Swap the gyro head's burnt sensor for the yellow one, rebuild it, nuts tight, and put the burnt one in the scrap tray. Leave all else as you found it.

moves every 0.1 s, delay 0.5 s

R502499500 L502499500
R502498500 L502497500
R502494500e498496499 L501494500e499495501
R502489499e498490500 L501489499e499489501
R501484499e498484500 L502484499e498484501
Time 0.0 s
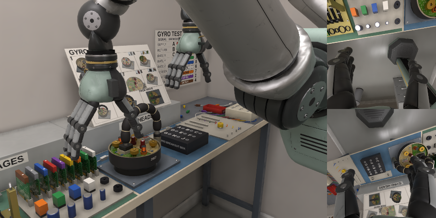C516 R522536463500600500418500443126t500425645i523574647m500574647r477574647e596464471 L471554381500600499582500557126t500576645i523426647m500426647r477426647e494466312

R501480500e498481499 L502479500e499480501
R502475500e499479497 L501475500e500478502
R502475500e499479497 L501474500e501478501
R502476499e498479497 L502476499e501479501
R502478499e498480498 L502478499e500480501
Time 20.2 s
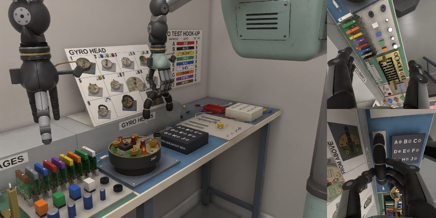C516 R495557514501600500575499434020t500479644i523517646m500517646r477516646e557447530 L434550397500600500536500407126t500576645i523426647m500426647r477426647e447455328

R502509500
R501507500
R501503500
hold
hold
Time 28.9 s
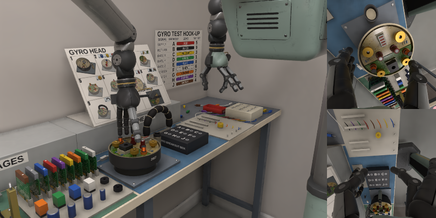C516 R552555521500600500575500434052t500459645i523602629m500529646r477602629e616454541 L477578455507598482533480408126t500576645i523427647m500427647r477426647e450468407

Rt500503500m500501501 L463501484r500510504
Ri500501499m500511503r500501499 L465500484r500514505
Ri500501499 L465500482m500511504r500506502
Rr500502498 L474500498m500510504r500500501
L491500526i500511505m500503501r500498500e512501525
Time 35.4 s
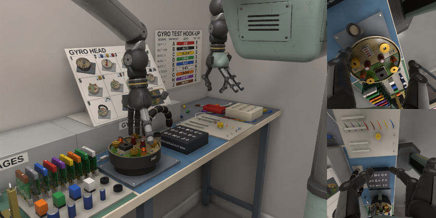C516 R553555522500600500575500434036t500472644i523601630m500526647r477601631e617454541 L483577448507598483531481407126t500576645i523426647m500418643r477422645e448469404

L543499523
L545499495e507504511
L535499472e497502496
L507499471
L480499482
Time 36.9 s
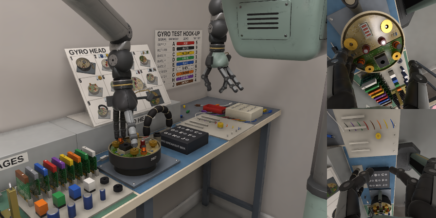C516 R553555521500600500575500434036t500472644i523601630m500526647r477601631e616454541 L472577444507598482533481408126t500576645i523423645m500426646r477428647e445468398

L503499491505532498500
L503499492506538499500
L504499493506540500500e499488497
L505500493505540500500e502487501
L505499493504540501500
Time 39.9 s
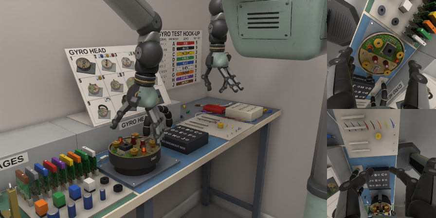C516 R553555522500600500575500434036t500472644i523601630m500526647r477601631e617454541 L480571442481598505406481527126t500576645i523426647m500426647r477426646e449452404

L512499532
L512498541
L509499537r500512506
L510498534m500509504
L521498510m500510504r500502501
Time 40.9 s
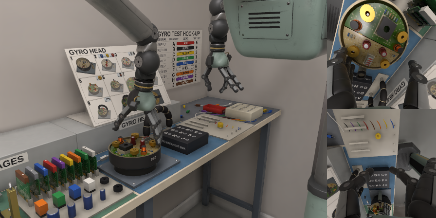C516 R553555522500600500575500434036t500472644i523601630m500526647r477601631e616454541 L479578460482598505406481530126t500576645i523418643m500424646r477427647e451465410

L474500506m500499500
L499500523
L512498532
L514497542
L510498539r500512506e516502530
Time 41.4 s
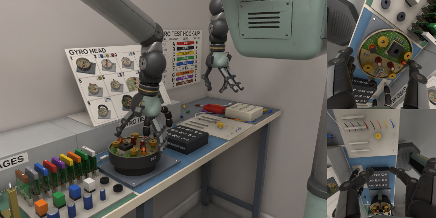C516 R553555521500600500575500434036t500472644i523601630m500526647r477601631e616453541 L480578443481598506406480528126t500576645i523427647m500427647r477427647e446465401

L510498534m500509504e515501527
L521498510m500509504r500502501e509503517
L529499480i500510504m500503501e503504506
L517500458i500504501m500501500r500499499e492501489
L493499451i500501500m500499499
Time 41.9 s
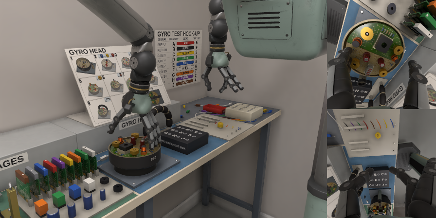C516 R553555521500600500575500434036t500472644i523601630m500526647r477601631e616454541 L477578452482598505407481531126t500576645i523426647m500418643r477421644e448465404

L469499465
L458499484m500499500
L475500506
L500500524
L511498533
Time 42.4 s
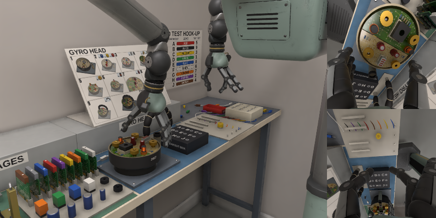C516 R553555522500600500575500434036t500472644i523601630m500526647r477601631e617454541 L486578454482598506406481529126t500576645i523426647m500427647r477427647e451466410

L512497541r500505503e515500532
L510499536r500512506
L510498533m500510504
L521499510m500509504r500502501
L528499480i500509505m500502501
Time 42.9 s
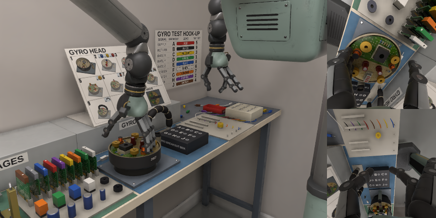C516 R552555521500600500575500434036t500472644i523601630m500526647r477601631e617454541 L474579444482598504406482530126t500576645i523427647m500426647r477421644e445465399

L517499459500499500500i500504502
L494499451i500501500
L470499464e480493460
L458499484r500499500e484490464
L475499507i500499500
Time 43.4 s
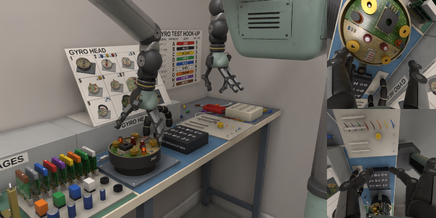C516 R553555522500600500575500434036t500472644i523601630m500526647r477601631e616454541 L482578460482598505406481529126t500576645i523423645m500426647r477427647e452466412

L499499524500500500500
L512499532r500501500
L512497541
L509499537r500512505
L510499533m500509504r500506502
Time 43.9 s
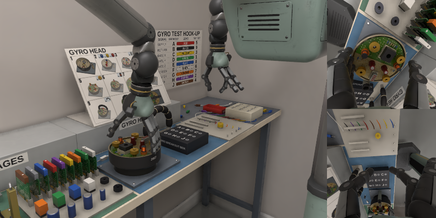C516 R553555521500600500575500434036t500472644i523601630m500526647r477601631e617454541 L475578442482598505406481528126t500576645i523426646m500426647r477426647e444464397

L521499509i500505502m500509504r500501500e509502518
L529500480i500510504m500503501e503501508
L517500459i500504502m500501500
L494499452m500499500
L469498465
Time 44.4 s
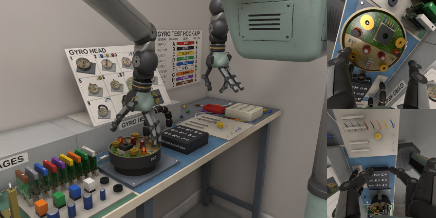C516 R553555521500600500575500434036t500472644i523601630m500526647r477601631e617454541 L478578456482598504406482530126t500576645i523421645m500419644r477425646e450465408

L457499484m500499500
L474500506
L500500523i500499500
L512499532e513501530
L513497541
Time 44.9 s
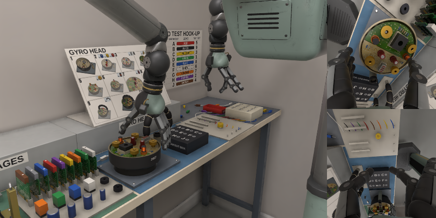C516 R553555522500600500575500434036t500472644i523601630m500526647r477601631e617454541 L484578446482598506406481528126t500576645i523426647m500427647r477426646e448466405

L510498538r500512506
L510498533m500509504
L521499509i500505502m500508503r500502501
L529499480i500509503m500503501r500499500
L516499459e492500488
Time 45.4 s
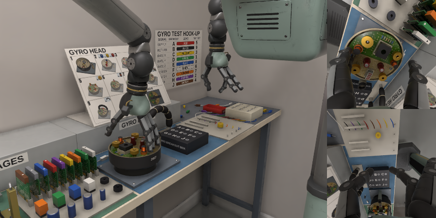C516 R552555521500600500575500434036t500472644i523601630m500526647r477601631e617454541 L476578448482598505406482530126t500576645i523426647m500426647r477416642e447465402

L498499453i500501500m500499499e484496475
L493500468
L497500489m500499500
hold
hold
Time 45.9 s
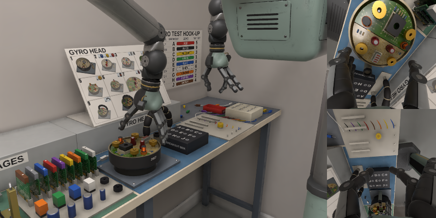C516 R553555522500600500575500434036t500472644i523601630m500526647r477601631e617454541 L485578456482598505406481528126t500576645i523425647m500427647r477427647e452467412

hold
L500499498
hold
L499499498
hold
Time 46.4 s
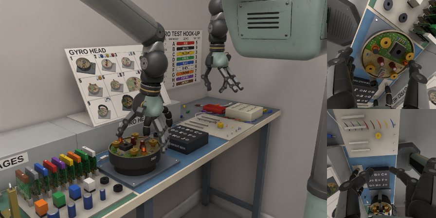C516 R553555521500600500575500434036t500472644i523601630m500526647r477601631e616454541 L484578443482598506406481528126t500576645i523426647m500426647r477426647e448466404

hold
hold
hold
L477499494
L458499493
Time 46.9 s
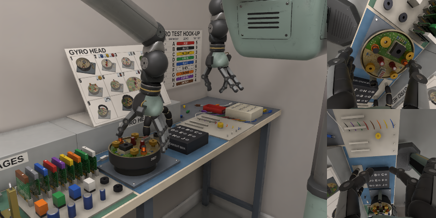C516 R553555521500600500575500434036t500472644i523601630m500526647r477601631e617454541 L484578443482598506406481528126t500576645i523426647m500426647r477426647e448465404

L472499505
L498499521
L511499532
L514497541r500505502
L510499538r500513505e515503530
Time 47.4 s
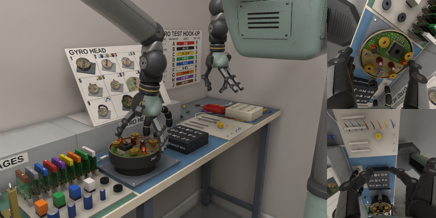C516 R553555522500600500575500434036t500472644i523601630m500526647r477601631e617454541 L480578443481598505406481528126t500576645i523426647m500426647r477426647e446465401

L511498534m500509504e515501527
L521498510m500509504r500502501e510502517
L528499480i500510504m500503501r500499500e502503506
L517500458i500504502e492503487
L494499451i500501500m500499499e482499469
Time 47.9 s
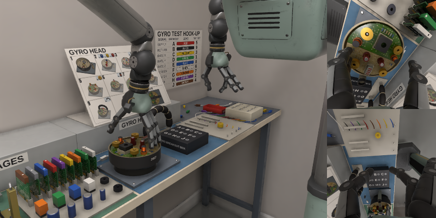C516 R553555521500600500575500434036t500472644i523601630m500526647r477601631e616454541 L477578452482598504407482531126t500576645i523426647m500418643r477421645e448465404

L469499464i500499500e479494458
L457500483e483492461
L474500506
L499499524
L512498532
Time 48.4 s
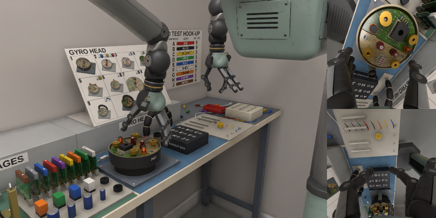C516 R553555522500600500575500434036t500472644i523601630m500526647r477601631e616454541 L486577451482598505406481528126t500576645i523427647m500427647r477427647e451466409

L514497542r500503501
L510499539r500512505
L510498535m500509504
L517496515i500505502m500508504r500501501
L522494492i500509503m500503501e506497510
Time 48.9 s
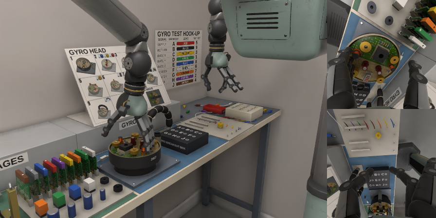C516 R552555521500600500575500434036t500472644i523601630m500526647r477601631e616454541 L473578444482598504406482530126t500576645i523426647m500426646r477423646e445464398

L516487482i500504501m500500501r500499500
L505482482501502500500i500501500m500499500
L496487485500513499500i500499500
L490495488499526498500
L486499489498535498500
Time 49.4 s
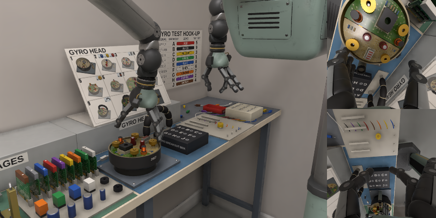C516 R553555522500600500575500434036t500472644i523601630m500526647r477601631e617454541 L481577461482598505406481529126t500576645i523423646m500426646r477427647e452466412

L485500488499540498500
L485499486501542498500e487490465
L484499485502543499500
L485499486503543500500e488502460
L485499487503541501500e489507459
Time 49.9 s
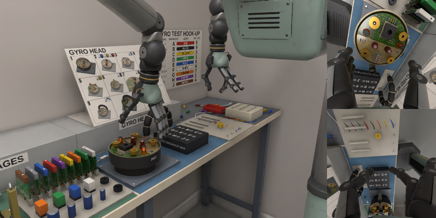C516 R553555521500600500575500434036t500472644i523601630m500526647r477601631e617454541 L483571453484598508413482547126t500576645i523426647m500426647r477426647e448460405

L487500489503534501500e493506468
L490500491503526501500e495510472
L495499495502514501500e497510482
hold
hold
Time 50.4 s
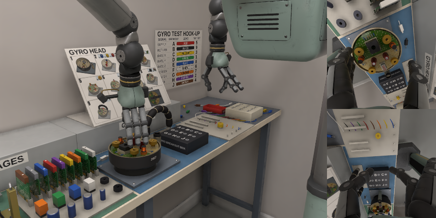C516 R553555521500600500575500434036t500472644i523601630m500526647r477601631e617454541 L475571446496599516473484595126t500576645i523426647m500426647r477426647e441457385

hold
L501500499
hold
hold
L501500499
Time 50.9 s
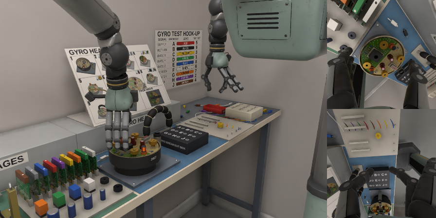C516 R553555521500600500575500434036t500472644i523601630m500526647r477601631e617454541 L470571443502598519511481597126t500576645i523426647m500426647r477426647e439461373

hold
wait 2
L502510501
L502518504500499500500
L498516514
L496508523
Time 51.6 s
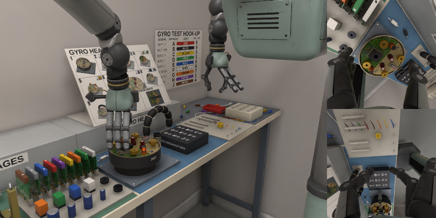C516 R553555521500600500575500434036t500472644i523601630m500526647r477601631e617454541 L471572443502598519511481597126t500576645i523426647m500426647r477426647e439461373

L510503515
L527500501
L537499496
L540498497r500511505e504502519
L541498498r500510504e505502521
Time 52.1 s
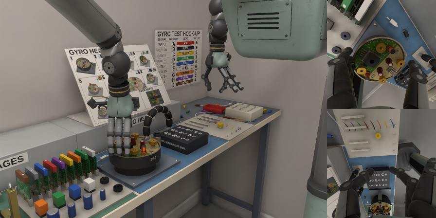C516 R553555521500600500575500434036t500472644i523601630m500526647r477601631e617454541 L471577446502598519510481598126t500576645i523426647m500426647r477426647e439465377

L533498496m500510504r500503501e505505515
L513499482500498499500m500505502
L485500466i500508503m500501500r500498499
L462499474i500502501
L452499495
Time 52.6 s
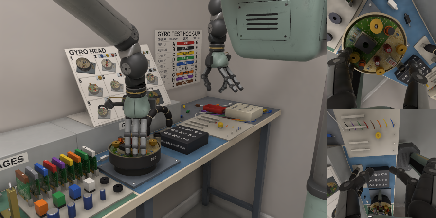C516 R552555521500600500575500434036t500472644i523601630m500526647r477601631e617454541 L484579448501598519512481597126t500576645i523423645m500420644r477425647e441467386

Re498500501 L460499522e500494501
L478499539e504497526
L504499527e504500526
L526499507
L537498496501500500500r500503501
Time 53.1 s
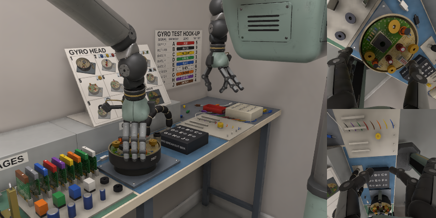C516 R553555522500600500575500434036t500472644i523601630m500526647r477601631e617454541 L482578440502598519510481598126t500576645i523427647m500427647r477426647e439467377

L540498496r500512506
L541499497r500512506
L535499496m500510505r500503502
L514499481m500505502
L485499467i500508503m500501501r500498499e490496462
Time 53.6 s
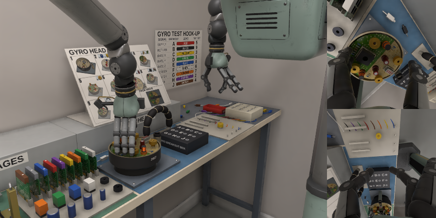C516 R552555522500600500575500434036t500472644i523601630m500526647r477601631e617455541 L476579450502598518511482598126t500576645i523426647m500426646r477416642e440466383

Re498497500 L462499474i500502501e491491456
Re496496500 L453499495e495491471
L460499521e500495501
L478499538e504498525
L504499528
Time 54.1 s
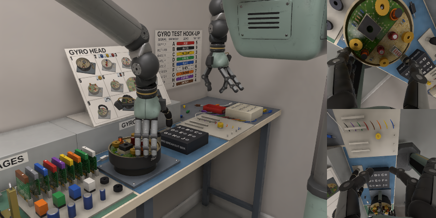C516 R553555522500600500575500434036t500472644i523601630m500526647r477601631e617454541 L489578444501598519511481598126t500576645i523425646m500427647r477427648e441469387

L526499507
L537498496
L542497496r500511505
L542498497m500503501r500512505
L535499496m500510504r500504501
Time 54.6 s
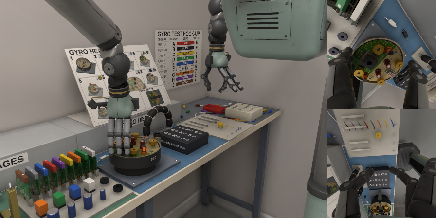C516 R552555521500600500575500434036t500472644i523601630m500526647r477601631e617454541 L471578450502598519510481598126t500576645i523426647m500426647r477426647e440465380

L514500481r500501500
L485500467i500508503m500501500r500498499
L462499474i500503501e490492456
Re497501500 L452499494i500501500e495490471
L461499521i500499500e500495502
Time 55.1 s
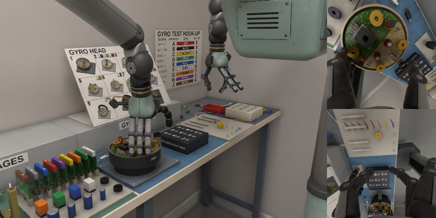C516 R552555521500600500575500434036t500472644i523601630m500526647r477601631e617454541 L488578448502598519512481597126t500576645i523418643m500424646r477427647e442467388

L477498539e504497525
L504499527
L526499506
L538499496
L543498495r500510505
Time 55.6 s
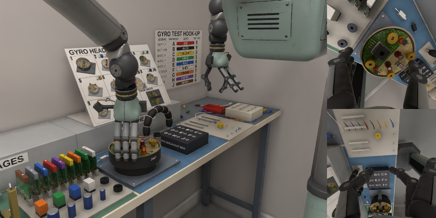C516 R553555521500600500575500434036t500472644i523601630m500526647r477601631e617454541 L476578440502598519510481598126t500576645i523427647m500426647r477426646e439466375

L542499497r500511506
L535499496m500510505r500504502
L513499482i500509503m500505502r500501500
L485500467i500508503m500501501r500499499
L463500474i500502501e490493456
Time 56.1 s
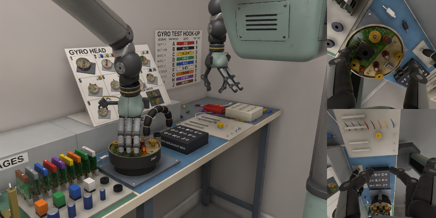C516 R552555521500600500575500434036t500472644i523601630m500526647r477601631e617454541 L479578449501598518512482598126t500576645i523426647m500418643r477421644e441466385

L452499493e494490471
L460499521i500499500e500495501
L478499539e504500524
L504498528e504501526
L526498507e502502518
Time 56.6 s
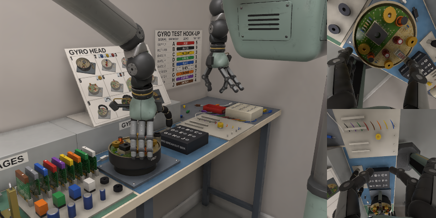C516 R553555522500600500575500434036t500472644i523601630m500526647r477601631e617454541 L485578440502598519511481598126t500576645i523427647m500426647r477427647e440468382

L537499496e502505514
L542498495r500511505e504506517
L542499497m500503501r500512505e504506519
L535499496m500510504r500504502
L514499482i500508503r500500501
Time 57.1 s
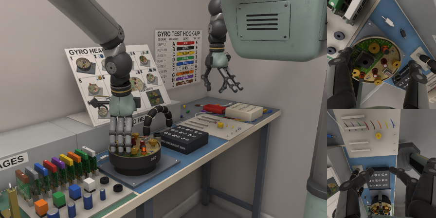C516 R552555522500600500575500434036t500472644i523601630m500526647r477601631e617454541 L472578451501598518511482598126t500576645i523426647m500426647r477420644e440466382

L485500467i500508503m500501500r500498499
L462500474i500503501
L454499490i500501500
L469499499i500499500
L491499501i500499500
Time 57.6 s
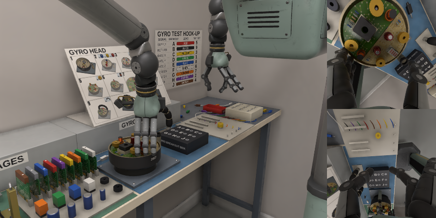C516 R553555521500600500575500434036t500472644i523601630m500526647r477601631e617453541 L490578447502598519511481597126t500576645i523422645m500426647r477427647e442468390

hold
hold
hold
hold
L491500520e502498519
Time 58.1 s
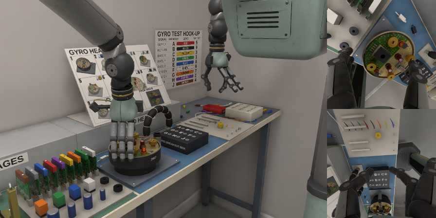C516 R552555521500600500575500434036t500472644i523601630m500526647r477601631e617454541 L474578439502598519510481598126t500576645i523426647m500426647r477426646e439466373

L486499538e504498532
L503498527e504500526
L524499506
L537499496r500502501
L541498496r500510505
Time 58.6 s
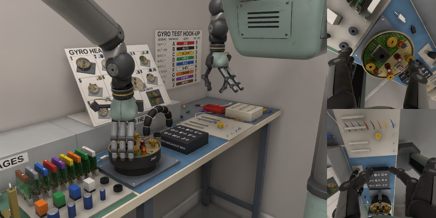C516 R553555521500600500575500434036t500472644i523601630m500526647r477601631e617454541 L474578441502598519510481598126t500576645i523426647m500426646r477426646e439466373

L541499497r500511505
L534499496m500510505r500504502
L514499481i500508503m500505502r500501500
L485500467i500508503m500501500r500499499e490495463
L462500474i500502501
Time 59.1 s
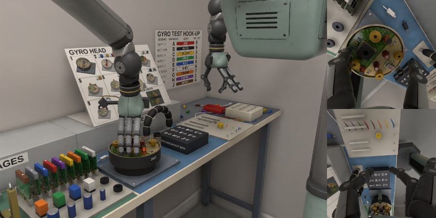C516 R552555521500600500575500434036t500472644i523601630m500526647r477601631e617454541 L479578449501598518512482598126t500576645i523426647m500419643r477421644e441466384

L452499494m500499500
L461499521r500499500
L478498539
L504499528
L526499507
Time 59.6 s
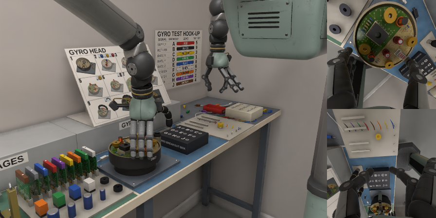C516 R553555522500600500575500434036t500472644i523601630m500526647r477601631e617454541 L485578440501598519511481598126t500576645i523427647m500427647r477427647e440467382

L537499495
L541498495r500511505e504503518
L541499497r500511505
L535499497m500510504r500504502
L518497487m500505502r500501500
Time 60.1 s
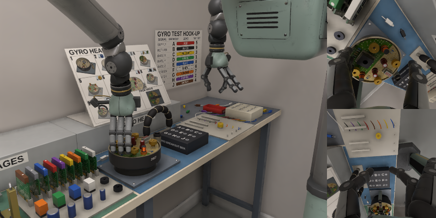C516 R552555522500600500575500434036t500472644i523601630m500526647r477601631e616454541 L472578451501598518511482598126t500576645i523426647m500426647r477420644e440466382

L497494476i500507502m500501500r500499499
L486487479i500502501
L484483490500502499500
L486487502499512500500i500499500r500499500
L489495510498523501500
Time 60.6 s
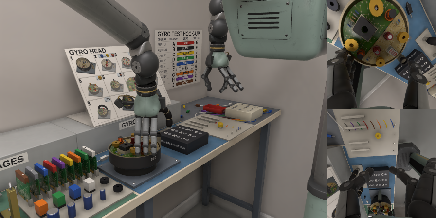C516 R553555521500600500575500434036t500472644i523601630m500526647r477601631e617454541 L490578448502598519511481598126t500576645i523421644m500425646r477427647e442468390

L488499516498532502500e503490513
L487500517499537501500e504489515
L485499517500539500500
L485499516500539500500
L485498515501539499500
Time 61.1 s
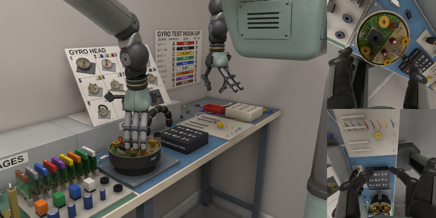C516 R553555521500600500575500434036t500472644i523601630m500526647r477601631e617454541 L483572442504598518523482596126t500576645i523426647m500426646r477426646e440463380

L485498516502538498500
L488499514502531498500
L492499509502523499500
L495499504501512500500
hold
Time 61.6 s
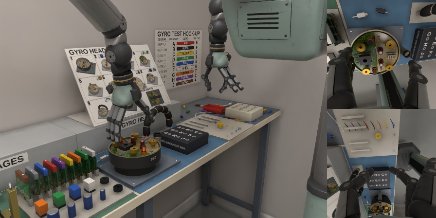C516 R553555522500600500575500434036t500472644i523601630m500526647r477601631e617454541 L476572452513599509580484558126t500576645i523426647m500426646r477426646e442458388

hold
L501500498501500500500
hold
L500501499
L501509499
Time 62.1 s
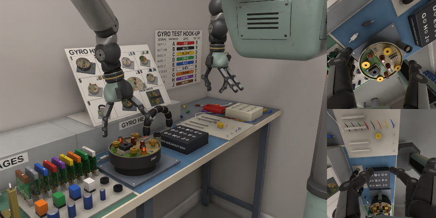C516 R553555522500600500575500434036t500472644i523601630m500526647r477601631e617454541 L471572458519598503596481519126t500576645i523426647m500426646r477426646e445455395

L504518500
L514516506
L522509509
L518503494
L510500474e495496487
